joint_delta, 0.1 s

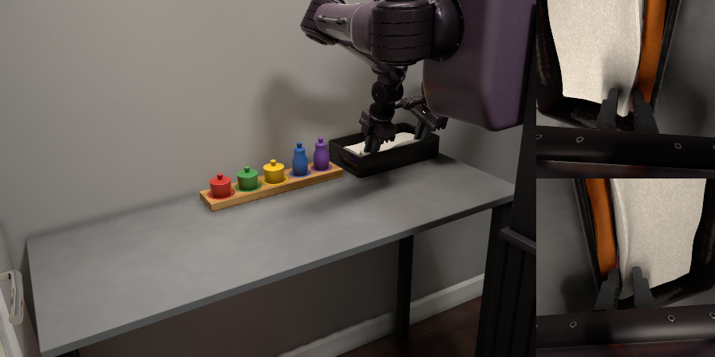R joints 91 47 -123 101 -45 -21 49, 523 -235 62, 34 -1 -94, 94 -1 34, 15. L joints 90 -4 -122 76 -56 -13 82, 526 -51 63, 34 0 -94, -94 0 -34, 17. Torso joints 791. Base. Camera -661 833 646, 83 -38 -41, -44 -89 -7

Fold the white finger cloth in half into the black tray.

R513511502519487501501503 L519504500528496499515500 T502 B500500500
